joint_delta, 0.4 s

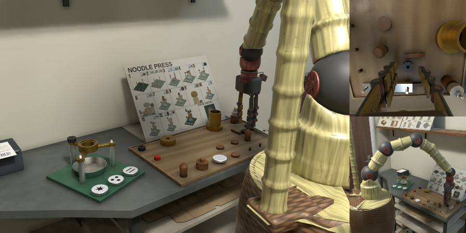R joints 21 36 30 73 0 41 -123, 646 -236 861, -1 0 -100, 98 21 -1, 46. Torso joints 261. Base. Camera -429 566 1372, 85 -39 -35, -41 -91 1

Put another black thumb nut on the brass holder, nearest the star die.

R500522509491500475500500
